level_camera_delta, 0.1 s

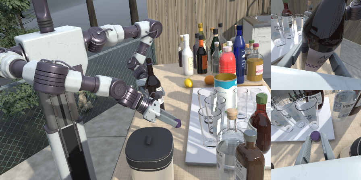R 92 535 891, 80 60 -6, -6 -1 -100, 29. L 27 519 1136, 26 23 -94, -97 4 -26, 74. Camera 678, -5 39 92, 99 13 0

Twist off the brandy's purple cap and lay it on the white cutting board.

R525542497501509502471 L517482530500484504490
